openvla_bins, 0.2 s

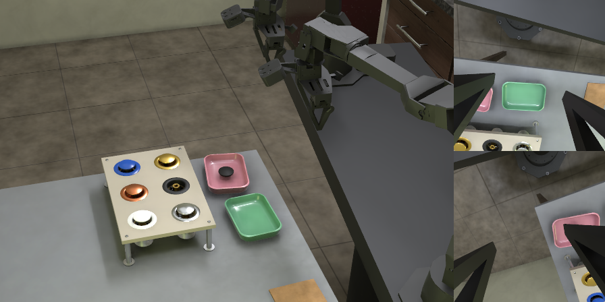R 98 -219 1811, -2 80 59, 18 59 -79, 66. L 184 -72 1600, 5 81 58, 14 57 -81, 66. Camera 1131, 1 -81 -58

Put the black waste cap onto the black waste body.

128 128 128 128 128 128 255 119 128 135 126 121 134 255
